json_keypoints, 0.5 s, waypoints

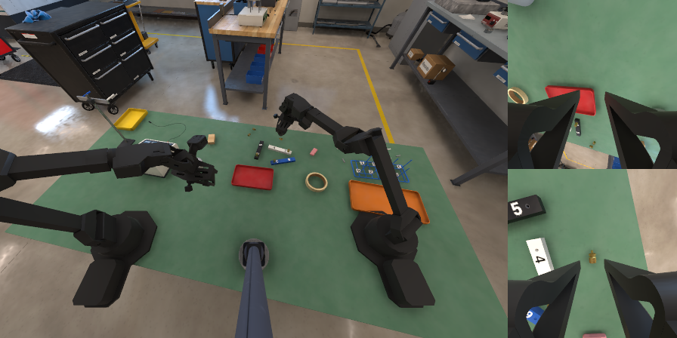R 560 -144 907, 13 3 -99, 88 -47 10, 28. L 212 155 996, 15 -32 -94, 29 92 -26, 30. Head 0 55. Camera -88 0 1508, 57 0 -82, 0 -100 0
{"right": {"points": [543.8, -147.6, 1025.6, 538.3, -132.8, 904.2, 580.9, -155.4, 909.2]}, "left": {"points": [194.2, 193.2, 1108.8, 219.5, 178.2, 989.8, 205.0, 132.6, 1002.8]}, "head": [0.000, 0.960]}

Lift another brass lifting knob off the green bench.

{"right": {"points": [549.1, -145.8, 987.3, 547.2, -132.4, 866.2, 583.9, -152.0, 870.7]}, "left": {"points": [194.1, 193.2, 1108.7, 219.5, 178.1, 989.8, 205.0, 132.6, 1002.8]}}
